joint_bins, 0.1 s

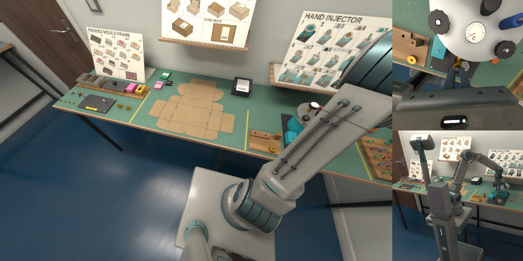R joints 17 25 -30 106 16 54 -79, 424 -309 116, 0 1 -100, 42 -91 0, 12. Torso joints 464. Base. Camera -10 168 635, 51 14 -85, 26 -97 0

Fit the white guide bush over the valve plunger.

128 129 128 129 129 127 128 16 128 128 128 128
